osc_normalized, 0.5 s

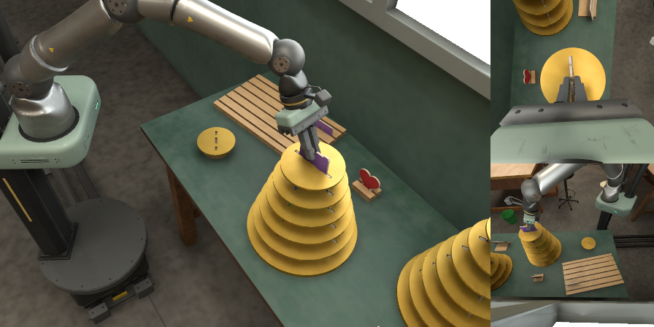R 739 -264 302, 30 -37 -88, -77 -64 1, 9. Base. Camera 563 -940 1054, 2 65 -76, 100 -3 0

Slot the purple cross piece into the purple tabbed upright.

[0.000, -0.004, 0.062, 0.000, 0.000, 0.000, 0.63, 0.000, 0.000, 0.000]
